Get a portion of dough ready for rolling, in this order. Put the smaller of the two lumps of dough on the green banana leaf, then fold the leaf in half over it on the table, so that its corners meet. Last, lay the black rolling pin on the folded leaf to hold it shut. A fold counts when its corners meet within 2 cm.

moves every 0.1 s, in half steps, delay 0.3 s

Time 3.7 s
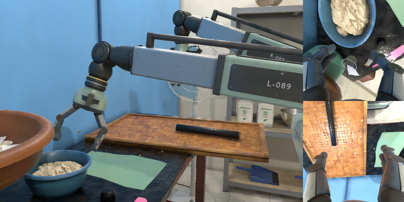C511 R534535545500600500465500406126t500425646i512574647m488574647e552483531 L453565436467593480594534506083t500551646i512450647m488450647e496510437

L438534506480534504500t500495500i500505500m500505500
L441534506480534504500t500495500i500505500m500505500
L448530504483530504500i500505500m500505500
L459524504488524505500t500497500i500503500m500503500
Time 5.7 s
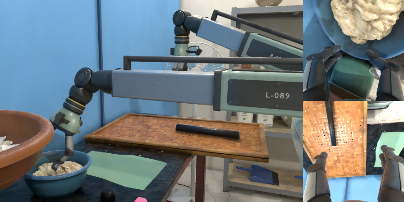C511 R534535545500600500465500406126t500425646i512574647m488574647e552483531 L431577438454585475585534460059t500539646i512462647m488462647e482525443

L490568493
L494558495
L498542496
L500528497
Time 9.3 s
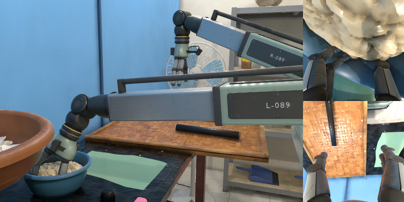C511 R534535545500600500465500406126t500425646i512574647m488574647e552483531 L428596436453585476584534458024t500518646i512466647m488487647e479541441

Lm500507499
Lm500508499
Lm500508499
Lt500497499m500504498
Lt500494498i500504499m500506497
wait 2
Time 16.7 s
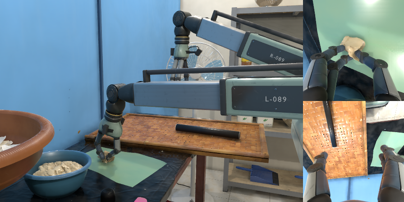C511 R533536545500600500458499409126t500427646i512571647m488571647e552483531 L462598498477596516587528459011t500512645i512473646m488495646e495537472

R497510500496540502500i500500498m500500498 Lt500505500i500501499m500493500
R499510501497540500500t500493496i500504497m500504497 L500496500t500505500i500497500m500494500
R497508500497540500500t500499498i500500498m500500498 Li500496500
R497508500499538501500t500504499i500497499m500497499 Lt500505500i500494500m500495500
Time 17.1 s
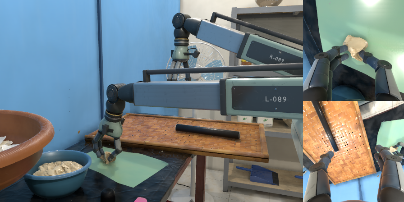C511 R533538546499600497438497422106t500439649i512562649m488562649e552485532 L462598498477596516587528459025t500522646i512479647m488480646e495537472

R497508500497538503500t500506500i500496500m500496500
R499510501496538502500t500505500i500495500m500495500 Lt500505500i500495500m500495500
R499510501497538500500i500495500m500495500 L500496497
R497510500497538500500t500507500i500495500m500495500 L500494497t500505500i500495500m500495500
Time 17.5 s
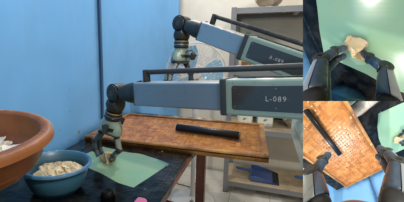C511 R532540546498600496420496440109t500436646i512563646m488563646e552486533 L462598498477596516587527459035t500527646i512475646m488474646e495537472

R497510500497540500500t500502500i500495500m500495500 L500492497
R497510500496540502500t500507500i500495500m500495500 L500492500t500505500i500495500m500495500
R497508500496540502500t500501500i500495500m500495500 L500492500i500496500
R497508500499538501500t500507500i500495500m500495500 L500492500t500505500i500495500m500495500
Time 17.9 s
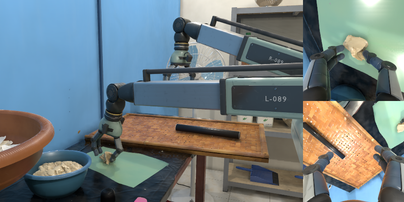C511 R532542546496600495408494461098t500442646i512558646m488558646e553488534 L462597498477596516587528459045t500532646i512470646m488470647e495536472

R497508500499538501500t500501500i500495500m500495500 L501492499
R497510500497538500500t500507500i500495500m500495500 L501488499t500503500i500496500m500496500
R497510500496538502500t500501500i500495500m500495500 L507466498t500502500
R497510500496538502500t500508500i500495500m500495500 L514444494t500502500i500497500m500497500
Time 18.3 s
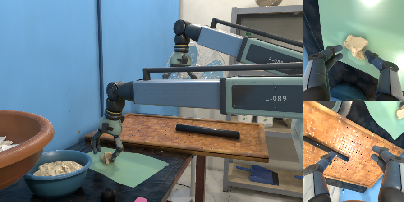C511 R531544546494600494401493485088t500447646i512552646m488552646e553490534 L462596498477596516587528459054t500536646i512465646m488465647e495535472

R497508500496540502500t500502500i500495500m500495500 L528434487499500499500t500502500
R497508500497540500500t500508500i500495500m500495500 L541438478496502496500
R497508500497538500500t500501500i500495500m500495500 L560462466492506491500
R497510500499538501500t500507500i500495500m500495500 L578488455488508484500
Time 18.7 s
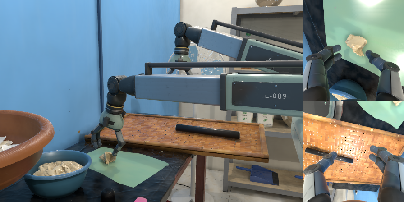C511 R530546547492599494401492510078t500452646i512546646m488546646e554492535 L464590497477596516587528459060t500539646i512462646m488462646e496531472

R497510500499538501500t500501500i500495500m500495500 L591510447485510481500
R497510500497540500500t500504499i500495500m500495500 L593518447483510480500
R497508500496538502500t500504499i500495500m500495500 L591520447483510480500
R497508500496538502500t500505500i500495500m500495500 L588518450485508481500
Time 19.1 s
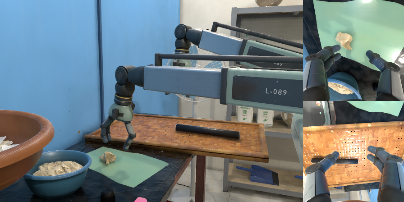C511 R530548547490599494406492535067t500457646i512541646m488541646e554494535 L475584491484598512587520455062t500540646i512461646m488461646e503524468

R499508499499534501500t500505500i500495500m500495500 L577516456488508484500
R499506499499528501500t500505500i500497500m500497500 L562512464489506488500
R499504499499518501500t500505500i500496500m500496500 L536506478492504491500
Rt500512498i500491499m500491499
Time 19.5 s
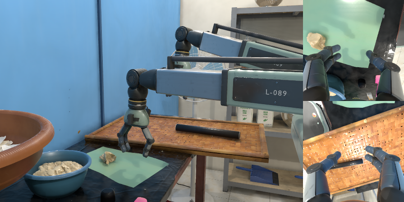C511 R529550547488599495418493557057t500461645i512536646m488536646e555495534 L492588481496600503585505448062t500540646i512461646m488461646e513526463

Rt500503500i500497500m500497500
Rt500499500i500502500m500502500
Rt500495501
hold
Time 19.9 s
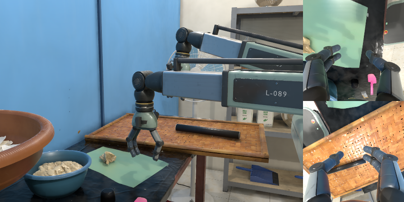C511 R529551547487599495424493565043t500470645i512529646m488529646e556497534 L499589477501600499584498446062t500540646i512461646m488461646e517527462

hold
R501496499
L500500500
hold
hold
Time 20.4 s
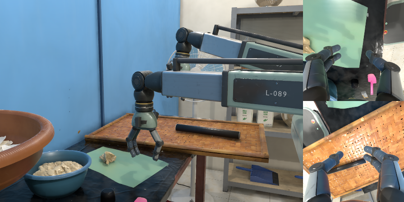C511 R529551547486599495424493565050t500466645i512533646m488533646e556497534 L499589477502600499584498446062t500540646i512461646m488461646e517527462

hold
L505518497500506500500
L510536495500510500500
L512548495500512500500
L510544495500508500500
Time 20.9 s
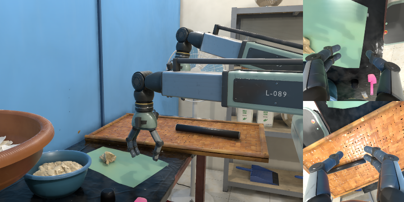C511 R529551547486599495424493565050t500466645i512533646m488533646e556496534 L499589478502600499584498446062t500540646i512461646m488461646e517527462

L505536497500506500500
L503524497
L500512500
hold
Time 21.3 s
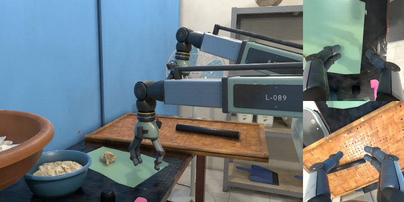C511 R529551547486599495424493565050t500466645i512533646m488533646e556496534 L501598477502600499581498441062t500540646i512461646m488461646e518534461

L500500500
hold
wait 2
L501500499
L501502499
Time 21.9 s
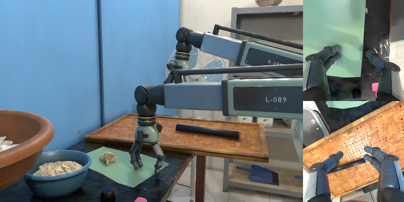C511 R529551547486599495424493565050t500466645i512533646m488533646e556496534 L501600477502600499580498440062t500540646i512461646m488461646e519536461

L500504500
L499504499
hold
L500502497
L500502500
L504502496500498500500
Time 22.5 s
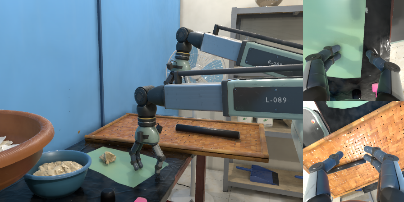C511 R529551547486599495424493565050t500466645i512533646m488533646e556496534 L501601477502600499580498440062t500540646i512461646m488461646e519537461

L512502489500496500500
L524502479500494500500
L535502473500492500500
L541502469499490499500m500501501
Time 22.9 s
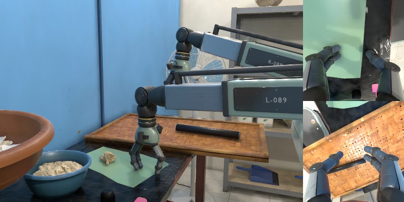C511 R529551547486599495424493565050t500466645i512533646m488533646e556496534 L501601476501600499580499441062t500540646i512461646m488460646e519537461

L543500466499490499500
L545502465499490499500i500501501
L545502465500490497500
L545502465500490497500m500502500
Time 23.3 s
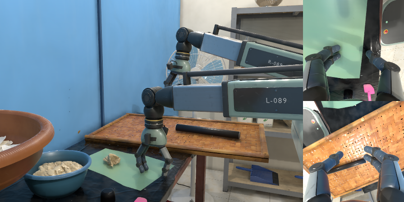C511 R529551547486599495424493565050t500466645i512533646m488533646e556496534 L507601472501600499583499445062t500540646i512461646m488460647e525537456

L542502465500490497500m500503500
L539502468499492499500
L535502473499492499500i500500499
L526502480
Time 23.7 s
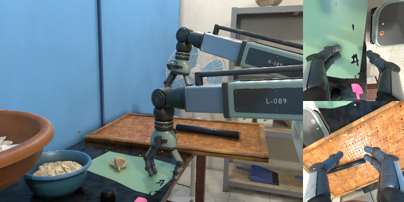C511 R529551547486599495424493565050t500466645i512533646m488533646e556496534 L515601466501600500587499450062t500540646i512461647m488460647e532537450

hold
hold
hold
L503504497503498505500t500501500i500499501m500500499
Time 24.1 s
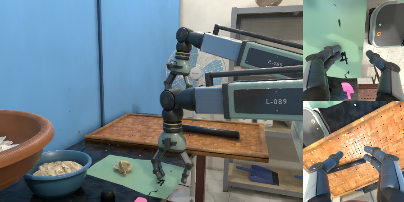C511 R529551547486599495424493565050t500466645i512533646m488533646e556496534 L521601461501600500589499454061t500540646i512461646m488462647e538537445

L505508497508498515500t500502500i500498501m500498500
L505512497513498525500
L505514497517500529500t500499500i500501500m500501500
L501512499513500522500t500494499i500504500m500504500
L497506500t500495500
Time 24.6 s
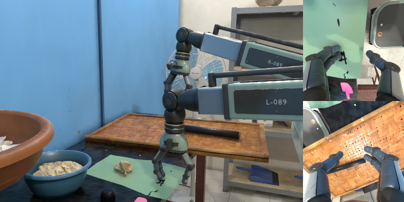C511 R529551547486599495424493565050t500466645i512533646m488533646e556496534 L521602461497600502589504454062t500541646i512461646m488461646e541537443

L495502503t500497500i500503500m500503500
L495500503500500500500t500497500i500504500m500504500
L495500503t500499500i500501500m500501500
L493500502t500495499i500503500m500503500
